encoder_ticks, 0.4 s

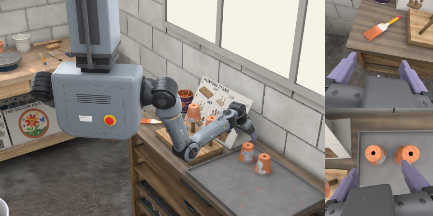R joints 12 10 39 89 -7 -77 5, 489 -607 1045, 37 -28 -89, -62 -78 -1, 94. L joints 38 -7 31 44 -41 -52 -36, 710 133 1020, 50 -58 -65, -76 -65 -1, 94. Torso joints 725. Base. Camera -1544 -476 2300, 87 13 -48, 14 -99 -1
2185,2165,2491,3058,1970,1174,2110,94,2484,1967,2398,2548,1583,1454,1633,94,725,0,0,2048

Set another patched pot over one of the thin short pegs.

2171,2202,2554,2954,1987,1269,2112,94,2484,1967,2398,2548,1583,1454,1633,94,725,0,0,2048
